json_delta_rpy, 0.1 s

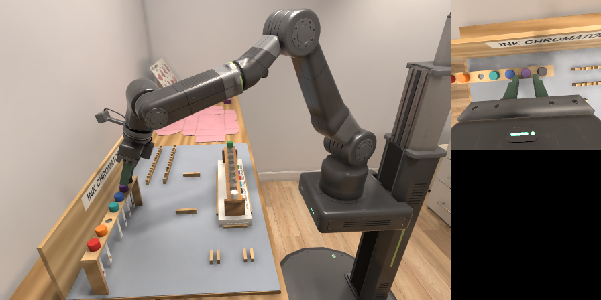R 727 171 160, 37 -1 -93, -1 -100 1, 29. Base. Camera 479 782 539, -2 -89 -46, -100 3 -3

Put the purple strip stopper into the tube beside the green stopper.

{"arm": {"position": {"x": 0.1, "y": -0.6, "z": -0.1}}}
